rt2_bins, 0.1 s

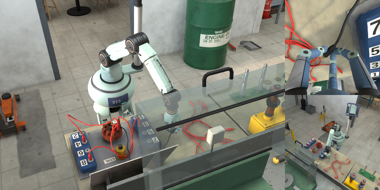R 525 178 81, -4 7 -100, -82 -57 0, 7, tips 0 -23 146, 8 4 145, -1 3 145. Base. Camera 1617 -423 1280, -74 29 -60, 38 92 -3

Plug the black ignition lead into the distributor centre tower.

0 128 124 141 127 127 149 218 128 128 128 128 128 128 128 128 128 128 128 128
